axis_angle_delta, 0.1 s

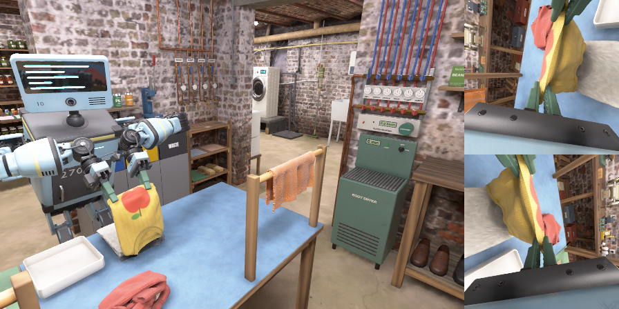R 595 -70 1047, 71 9 -70, 70 0 71, 7. L 596 54 1049, 71 -12 -69, -70 0 -72, 9. Base. Camera 1429 -387 1478, -64 69 -32, 73 68 1

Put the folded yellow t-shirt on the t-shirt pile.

right position: -2.2 0.0 -0.7; rotation: -0.15 -0.99 0.00 2.0; gripper: 0.6
left position: -2.1 0.0 -0.7; rotation: 0.17 -0.99 0.00 1.6; gripper: 0.9
base: 0.0 0.0 0.0
